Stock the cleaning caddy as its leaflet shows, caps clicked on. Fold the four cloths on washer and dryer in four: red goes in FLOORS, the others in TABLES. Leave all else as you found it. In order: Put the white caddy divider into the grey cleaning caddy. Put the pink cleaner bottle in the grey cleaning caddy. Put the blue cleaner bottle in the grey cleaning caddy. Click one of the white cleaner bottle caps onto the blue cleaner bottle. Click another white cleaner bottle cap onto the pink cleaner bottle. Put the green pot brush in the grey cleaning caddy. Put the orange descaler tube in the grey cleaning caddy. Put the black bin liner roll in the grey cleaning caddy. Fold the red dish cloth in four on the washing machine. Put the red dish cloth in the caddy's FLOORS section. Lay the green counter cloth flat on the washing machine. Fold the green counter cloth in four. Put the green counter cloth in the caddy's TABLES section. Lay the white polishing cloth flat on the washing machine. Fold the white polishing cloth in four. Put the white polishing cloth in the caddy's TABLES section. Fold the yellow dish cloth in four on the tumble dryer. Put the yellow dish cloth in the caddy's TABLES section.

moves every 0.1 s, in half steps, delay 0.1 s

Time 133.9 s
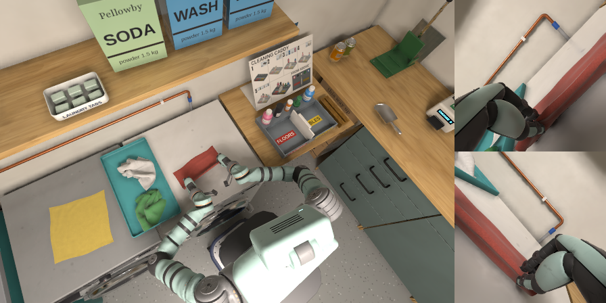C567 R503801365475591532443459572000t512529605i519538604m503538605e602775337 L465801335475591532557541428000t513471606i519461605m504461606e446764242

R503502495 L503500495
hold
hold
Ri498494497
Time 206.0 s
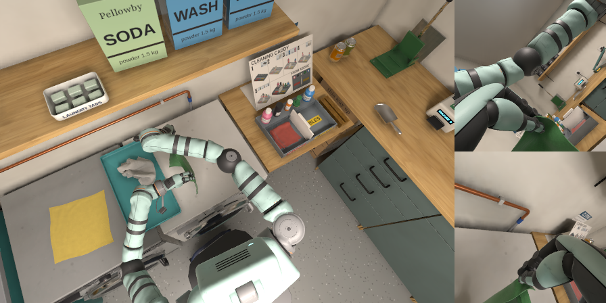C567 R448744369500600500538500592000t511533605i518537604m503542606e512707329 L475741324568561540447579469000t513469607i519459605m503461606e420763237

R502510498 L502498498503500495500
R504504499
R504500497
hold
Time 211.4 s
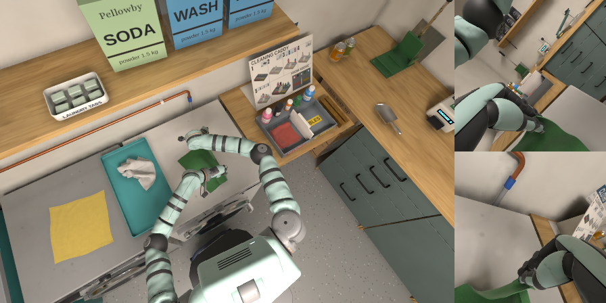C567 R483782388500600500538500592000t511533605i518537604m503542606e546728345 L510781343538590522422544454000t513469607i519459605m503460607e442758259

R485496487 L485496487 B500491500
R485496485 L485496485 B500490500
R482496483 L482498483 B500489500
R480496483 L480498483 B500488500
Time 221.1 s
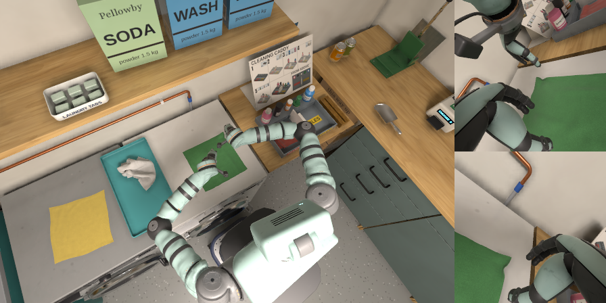C567 R514779389499600502481498598050t513508604i518570605m503571605e593726370 L495778355500600502496502400050t513492605i518430606m504429605e447742273

R506492478500482500500 L462494495500468500500
R506492478500480500500 L462494495500468500500
R506492478500480500500 L462494495500468502500
R506492476500480500500 L462494495500468502500
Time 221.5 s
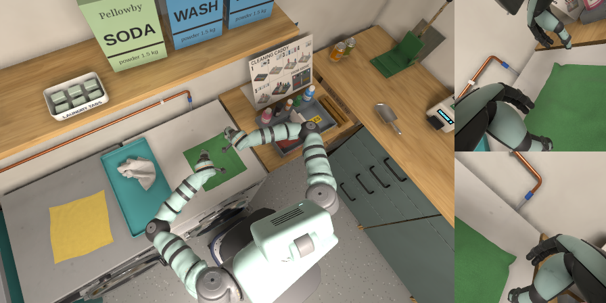C567 R515778385499600502467498594050t513508604i518570605m503571605e598726370 L486777355500600502520502402050t513492605i518430606m504429605e446742272

R506492476500482500500 L462494495500468500500
R506492478500482500500 L462494495500468500500
R504494479500482500500 L465494497500470502500
R504494487500488500500 L479496496500482502500
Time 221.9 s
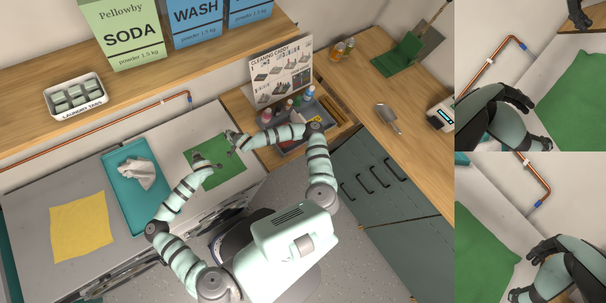C567 R516777381498600502453497588050t513508604i518570605m503571605e602725370 L478777354499600502544502410050t513492605i518430606m504429605e445742271

L493496497
hold
hold
R502526498 L502526500
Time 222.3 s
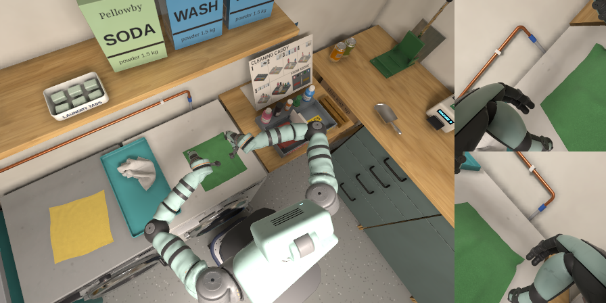C567 R517776379498600502449498586050t513508604i518570605m503571605e603725370 L475776354499600502551502414050t513492605i518430606m504429605e445742271

R504556499500502500500 L505556503
R506566501 L507566503500502500500
R506564501e497532493 L505564503
R506564499500502500500 L505564503
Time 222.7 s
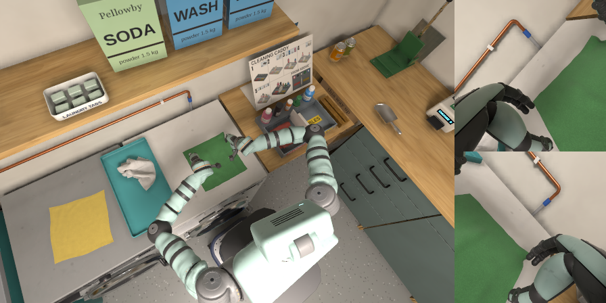C567 R517787380499600502449498586050t513508604i518570605m503571605e604731368 L475787355498600501550502414050t513492605i518430606m504429605e447747271

R506560499 L505560503502502500500
R504544499 L504546499
R502526498 L500526498
R502518498 L500518498500500500500
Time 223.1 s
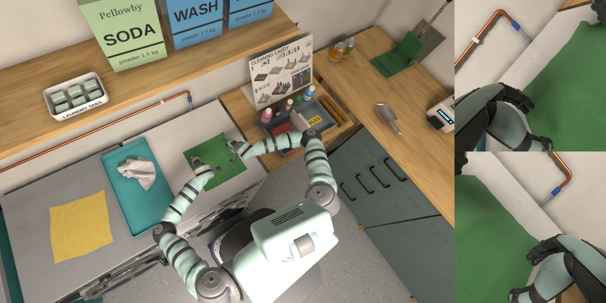C567 R518800380499600501450498587050t513508604i518570605m503571605e603737367 L476800356499600502550502413050t513492605i518430606m504429605e451752270

R500516498 L502516498
R500512498 L500512498
R500508498 L500508498
R502506498 L501506496
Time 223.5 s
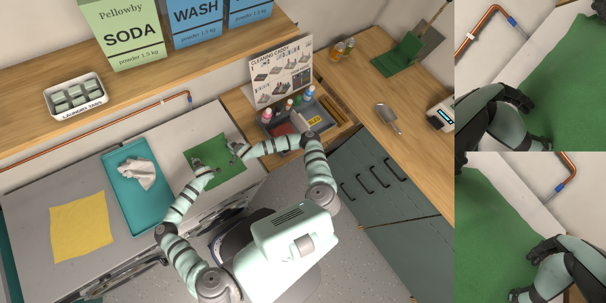C567 R518804380499600501450498587050t513508604i518570605m503571605e603740366 L476804356499600502550502413050t513492605i518430606m504429605e452754270

R502504498 L501504496
L500502498
R500500498
hold
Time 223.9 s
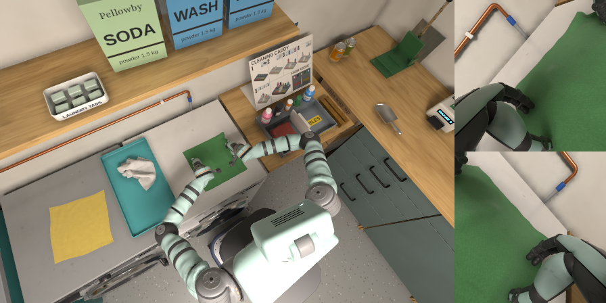C567 R519805380499600502450498587050t513509604i518570605m503571605e603740365 L476805356499600502549502413050t513492605i518430606m504429605e452754270

Rt500499500
Rt500504500i500497500m500497500 Lt500496500i500502500m500503500
Rt500506500i500495500m500495500 Lt500494500i500504500m500505500
Ri500495500 Li500504500
Ri500495500m500495500 Li500505500m500505500
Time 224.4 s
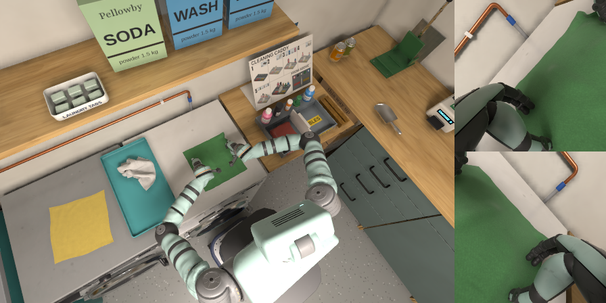C567 R519805380499600501450498587047t512510604i518568605m503569605e602741366 L476805356499600501549502413047t513491604i518431606m504432605e452754270

Rt500505500i500495500m500495500 Lt500495500i500505500m500505500
Ri500495500m500495500 Li500506500m500505500
Rt500504500i500495500m500495500 Lt500495500i500506500m500505500
Rt500504500i500495500m500495500 Li500506500m500505500
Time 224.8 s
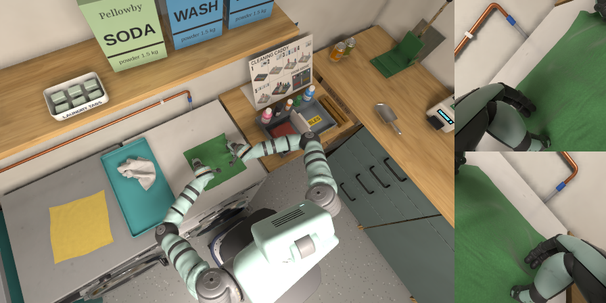C567 R519805380499600501450498587037t512514604i517562605m503563605e602741366 L476805356499600501549502413038t512488604i518437606m504438605e452754270

Rt500504500i500495500m500495500 Lt500495500i500506500m500505500
Rt500504500i500495500m500495500 Lt500495500i500506500m500505500
Rt500505500i500495500m500495500 Lt501495500i500507500m500505500
Ri500495500m500495500 Lt501495500i500507500m500505500
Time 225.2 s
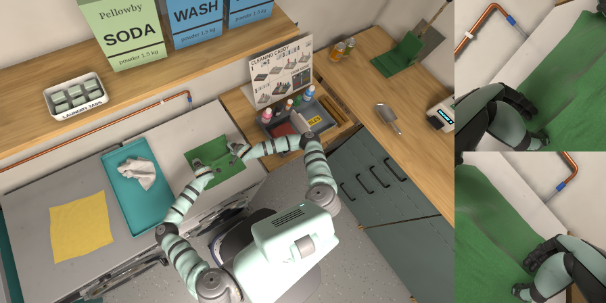C567 R518805380499600501450498587028t512516604i517556605m503557605e602741366 L476805356499600501549502413029t512485605i518444606m504443605e452754270

Rt500505500i500495500m500495500 Lt501495500i500507499m500505500
Rt500505500i500495500m500495500 Lt500494500i500507499m500505500
Rt500505500i500495500m500495500 Lt500494500i500506500m500505500
Rt501505500i500495500m500495500 Lt500494500i500505500m500505500
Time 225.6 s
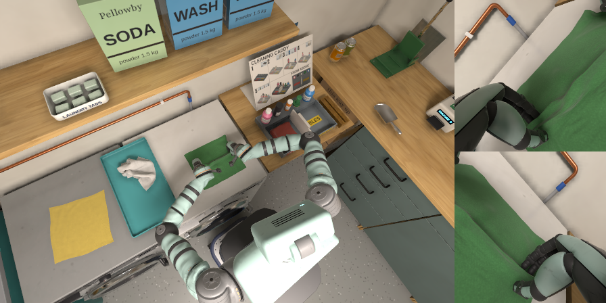C567 R518805380499600501450498587018t512521605i517550605m503551605e602741366 L476805356499600502549502413018t512481605i518452605m504449605e452754270

Rt500505500i500495500m500495500 Lt500494500i500505500m500505500
Rt500506500i500494500m500495500 Lt500494500i500506499m500505500
Rt500506500i500494499m500495500 Lt500494500i500505499m500505500
Rt500506500i500494499m500495500 Lt501493500m500505500
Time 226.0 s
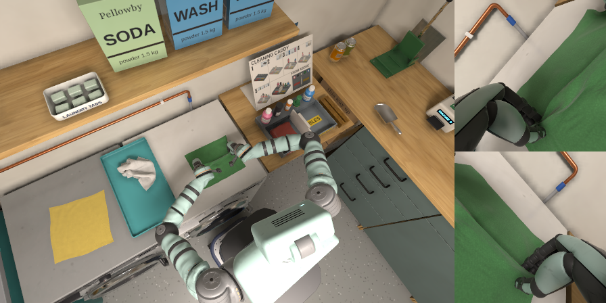C567 R518805380499600501450498587007t512526605i517545606m503545605e602741366 L476805356499600502549502413006t512475605i518458606m504455605e452754270

Rt500506500i500495499m500495500 Lt501493499i500502499m500506499
Rt500506500m500495500 Lt501496499i500501500m500501499
Rt500504499i500498499m500498499 Lt501492497i499505498m500503498
Rt501507498i499495498m500498499 Lt501488496i499507497m500504498
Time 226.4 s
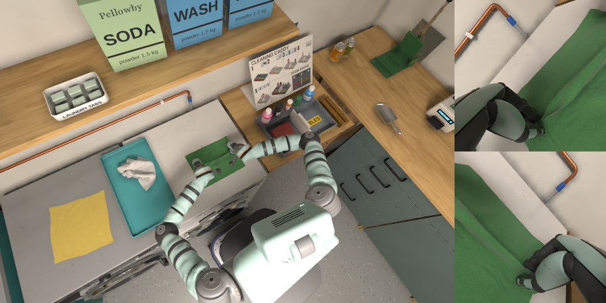C567 R518805380499600502450498587000t512530605i518542605m503540606e602741366 L476805356499600502549502413001t512472605i518459605m503458606e452754270

Rt501511496i499491497m501497498 Lt501487496i499508497
Rt501513496i499490496m501496498
hold
Rt501512496
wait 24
R500492498 L499494496
R500484498 L499486496
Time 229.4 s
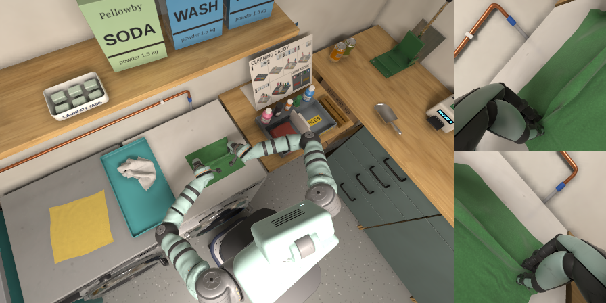C567 R518805380499600502450498587000t513530605i519541605m504540605e603741366 L476805356499600502549502413000t512472605i519461604m503459606e452754270

R500478498 L500480498
R502478498 L502478498
R501478496 L501478496
R500476498 L500476498
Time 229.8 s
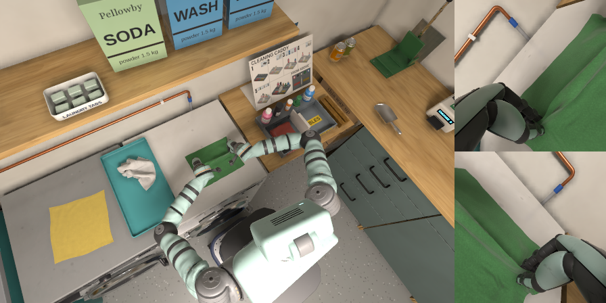C567 R518802380499600502450498587000t513531605i519541605m504540605e603739366 L476802356499600502549502413000t512472605i519461604m503459606e451753270

R495470507 L495468507
R489462516e490474510 L489462516
R486458521 L486460521e498472519
R486458521 L486460521e498470519
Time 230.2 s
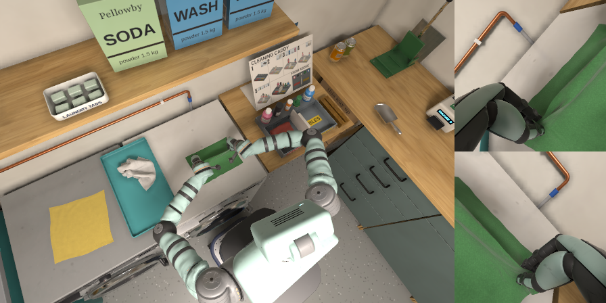C567 R517796382499600502450498587000t513531605i519541605m504540605e603735367 L475796358499600502550502413000t512472605i519461604m503459606e451751271

R488458521 L488458521
R487460519 L487458519
R488458521 L488458521
R488458521 L488460521
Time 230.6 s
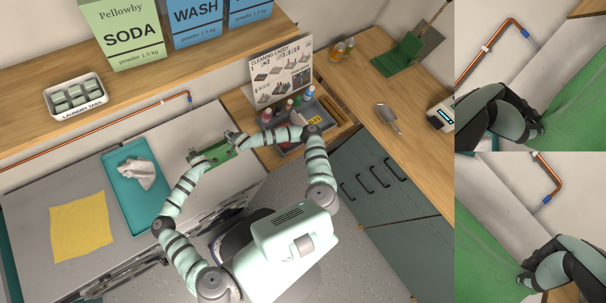C567 R514787387499600502450498587000t513531605i519541605m504540605e601730369 L472787363499600502550502413000t512472605i519461604m503459606e450745275

R488458521 L488458521
R488458521 L487460519
R487460519 L487460519
R487462517 L487460519
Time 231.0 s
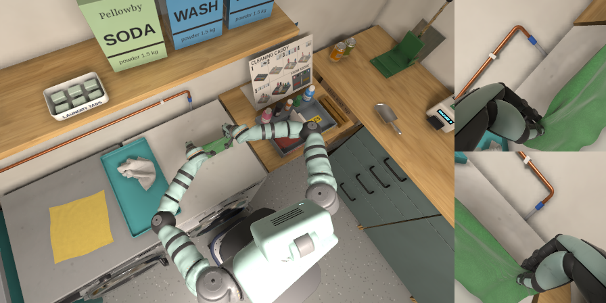C567 R512779393499600501450498587000t513531605i519541605m504540605e599725370 L469779369499600501549502413000t512472605i519461604m503459606e451740279

R492474510 L492474510
hold
hold
hold
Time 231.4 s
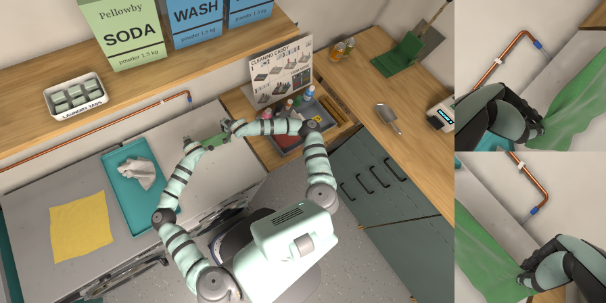C567 R510774395499600501450498587000t513531605i519541605m504540605e597723370 L468774372499600502549502413000t512472605i519461604m503459606e452736281

hold
hold
R504506491502500500500 L502506491
R506514487502500502500 L506514487502500502500
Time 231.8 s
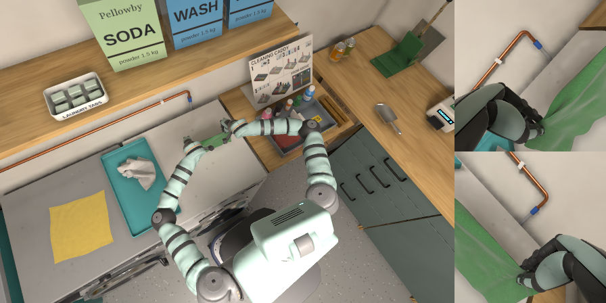C567 R510774395499600502450498587000t513531605i519541605m504540605e597723370 L468774371499600502550502413000t512472605i519461604m503459606e452736281

R507516484502500502500 L507516484504500501500
R507516484502500502500 L509518484
R508518486504500501500 L507518484502500502500
R508518486504500501500 L507516484502500502500
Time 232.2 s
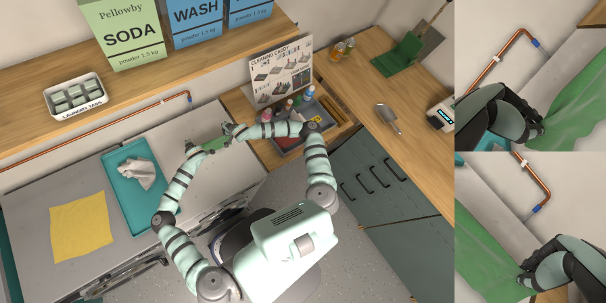C567 R511778393498600503450496587000t513531605i519541605m504540605e599725370 L469778369498600503549504413000t512472605i519461604m503459606e451740278

R509514482502500502500 L509514482502500502500
R510508478502500502500 L512510479504500501500
R512506477505500503500 L512508477505500503500
R512508477505500503500 L511508475505500503500e491508487
